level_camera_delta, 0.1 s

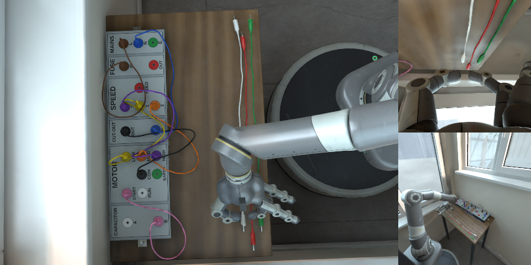R 99 1320 -67, 13 79 -60, 99 -7 13, 14, tips 0 -20 158, 30 125 157, 0 18 160, -30 124 157. Base. Camera 1373, -1 99 12, 100 1 0

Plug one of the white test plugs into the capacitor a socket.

R500513500500500500499t500499500i500500500m500501500r500500500
